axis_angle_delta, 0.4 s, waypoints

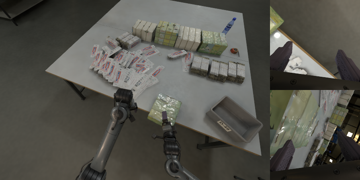R 387 -271 171, 84 -32 -43, 52 30 80, 94. L 462 -20 252, 0 0 -100, 0 100 0, 94. Base. Camera 225 -15 913, 49 -12 -86, -23 -97 0

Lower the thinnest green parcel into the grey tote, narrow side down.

right position: -2.4 3.7 -3.5; rotation: 0.32 -0.90 -0.31 15.8
left position: 0.0 0.0 0.0
base: 0.0 0.0 0.0
